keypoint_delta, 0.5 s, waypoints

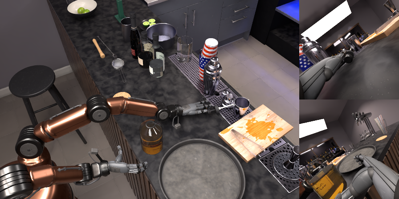R -118 968 578, 58 13 80, 81 0 -59, 81, tips 13 -32 89, 18 110 90, 3 111 91, -11 111 88. L 193 1075 843, 58 81 1, -75 54 -40, 15, tips 47 -87 63, 22 -121 82, 5 -108 102, -15 -122 82. Camera 1055, -4 74 67, 100 5 0

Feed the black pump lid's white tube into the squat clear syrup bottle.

R500500500t501500500i500500500m500500501r500500500 L459486521469514480484517476t500500500i500499499m498498498r500501501
